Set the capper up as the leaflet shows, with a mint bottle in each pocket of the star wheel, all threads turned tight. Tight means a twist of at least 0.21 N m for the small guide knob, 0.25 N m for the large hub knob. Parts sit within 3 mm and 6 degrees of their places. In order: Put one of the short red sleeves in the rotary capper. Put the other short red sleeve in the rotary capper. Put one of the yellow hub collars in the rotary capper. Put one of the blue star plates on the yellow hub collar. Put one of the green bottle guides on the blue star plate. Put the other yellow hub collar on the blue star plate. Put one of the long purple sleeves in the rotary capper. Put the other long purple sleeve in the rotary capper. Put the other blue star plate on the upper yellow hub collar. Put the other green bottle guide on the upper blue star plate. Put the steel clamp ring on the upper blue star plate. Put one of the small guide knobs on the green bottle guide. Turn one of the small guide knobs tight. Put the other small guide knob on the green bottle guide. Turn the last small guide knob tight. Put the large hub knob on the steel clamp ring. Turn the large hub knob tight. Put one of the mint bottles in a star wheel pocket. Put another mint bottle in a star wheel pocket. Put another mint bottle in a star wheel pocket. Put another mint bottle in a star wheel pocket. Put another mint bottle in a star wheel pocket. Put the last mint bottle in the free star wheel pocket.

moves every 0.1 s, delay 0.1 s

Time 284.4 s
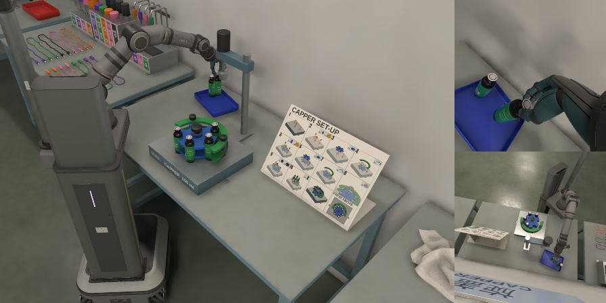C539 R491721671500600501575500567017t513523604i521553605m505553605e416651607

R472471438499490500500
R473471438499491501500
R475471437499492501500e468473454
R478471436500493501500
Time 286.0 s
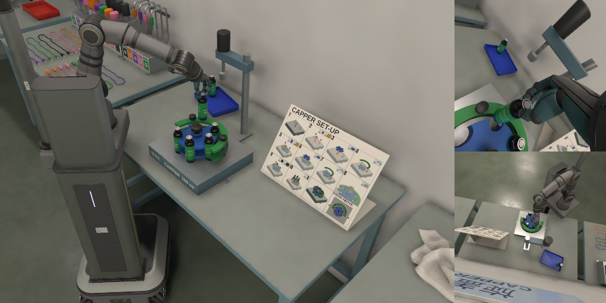C539 R480701587500600500560500580017t513523604i521553605m505553605e393629571

R501505495
hold
hold
hold
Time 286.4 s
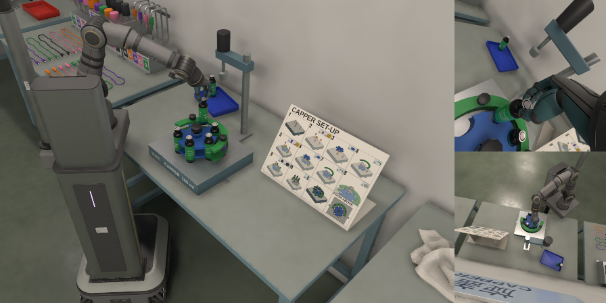C539 R481703584500600500559500581017t513523604i521553605m505553605e395630569

hold
R500499502
hold
R501499502
hold
R500500502
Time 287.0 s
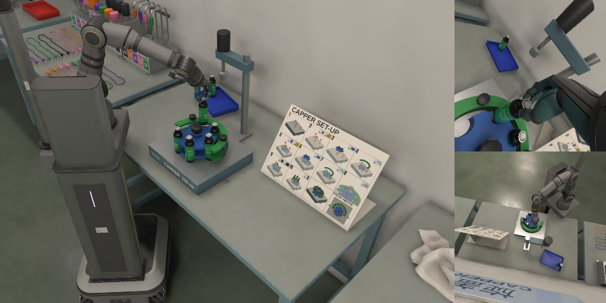C539 R481703585500600500559500581017t513523604i521553605m505553605e395630569

hold
hold
R498503501500500499500
R496506501500500498500
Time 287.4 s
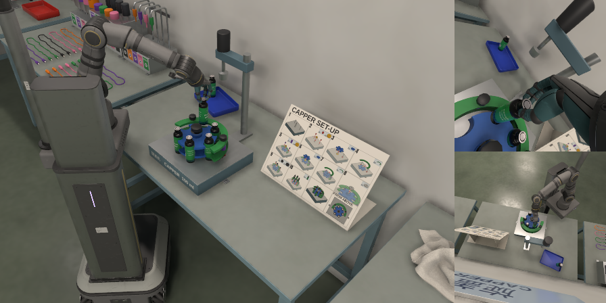C539 R481704585500600500559500581017t513523604i521553605m505553605e395630569

R496510502
R497513502i498493498
R499520502
R499526501
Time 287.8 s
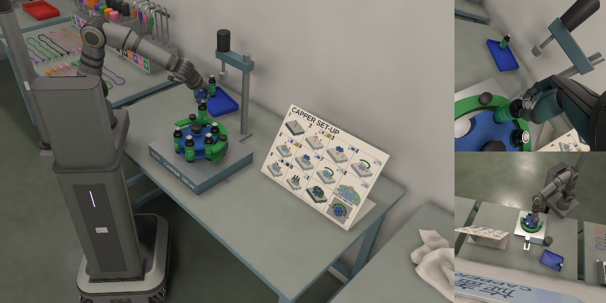C539 R480706585502600500559499581017t513523604i520553605m505553605e394630569

R499532501e511506489
R499535500
R499534500
R499531500t501510497i499495498m500495498
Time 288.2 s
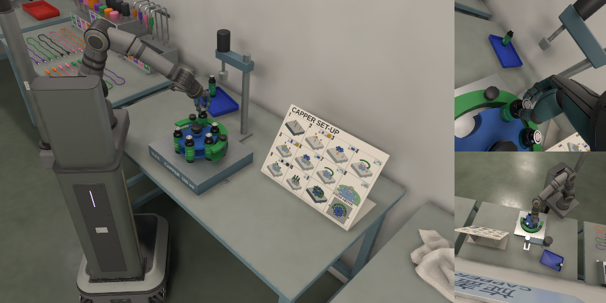C539 R480718585502600500559499581017t513523604i520553605m505553605e398632567

R499521501t500504499i500498499m500498499
Rt500499500i500501500m500501500
R500504501t500499500i500501500m500501500
Rt500498500i500502500m500502500
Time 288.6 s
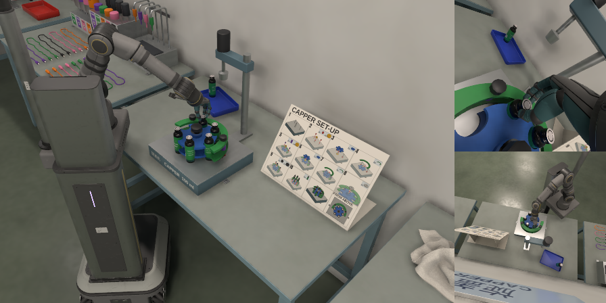C539 R480724585502600500559499581020t513522604i520554605m505554606e401634564

Rt500498500i500503500m500502500
Rt500496500i500505500m500505500
Rt500498500i500503500m500503500
Ri500503500m500504500
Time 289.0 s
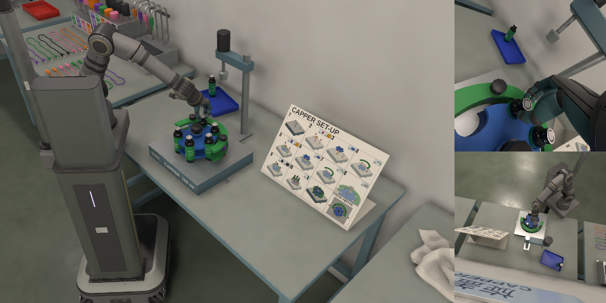C539 R480725585502600500559499581026t513519604i520558605m505558606e401634564

R499494503500501500500
R499486505500503500500
R498480515500504500500i500501500
R496480530500505500500
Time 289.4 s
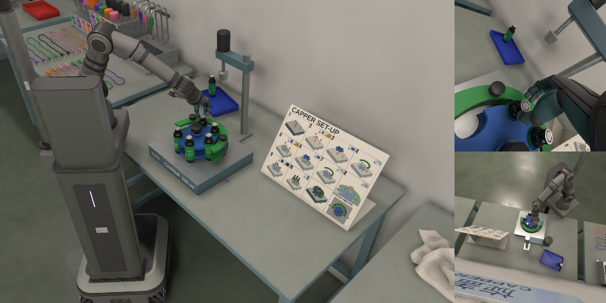C539 R480723585502600500560499580029t513518604i520560605m505560606e400633565

R495484548t500499500i500501500
R494491561
R495497569i500501500m500501499
R497501573500499501500
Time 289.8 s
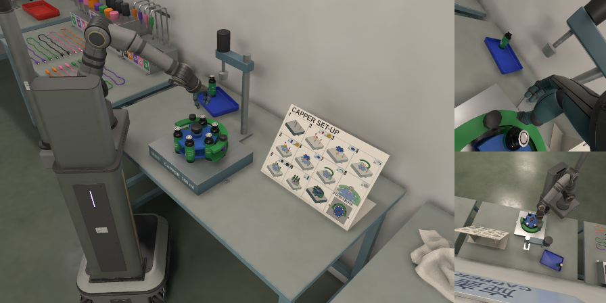C539 R478718600502600500563499577030t513518604i520561605m505561606e396631571

R499503575500498501500t500499500m500501500
R501505575500497501500
R503506574500496500500
R504507574500496500500
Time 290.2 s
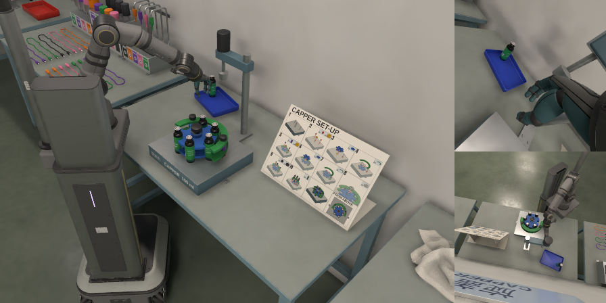C539 R477719624501600499562500579032t512517604i520561605m505562605e400631577

R505508574501496500500i500501500m500501500
R505510574501496500500
R506511573
R506512573500497500500
